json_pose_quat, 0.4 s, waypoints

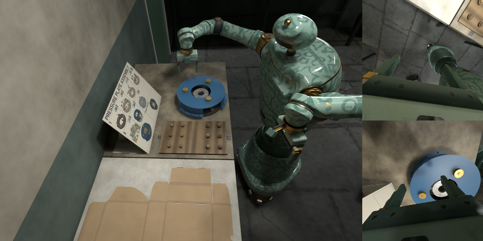R 535 -265 149, 1 0 -100, -99 14 -1, 90. L 284 378 221, 0 0 -100, 0 -100 0, 110. Base. Camera 661 785 925, -3 -66 -75, -99 14 -8
{"right": {"position": [0.535, -0.265, 0.149], "rotation": [0.003, -0.656, 0.755, -0.002], "gripper": 0.090}, "left": {"position": [0.284, 0.378, 0.221], "rotation": [0.000, 1.000, 0.000, 0.000], "gripper": 0.110}, "base": [0.000, 0.000, 0.000]}

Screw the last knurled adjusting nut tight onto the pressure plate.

{"right": {"position": [0.501, -0.350, 0.171], "rotation": [0.001, -0.656, 0.755, -0.002]}, "left": {"position": [0.284, 0.378, 0.220]}}
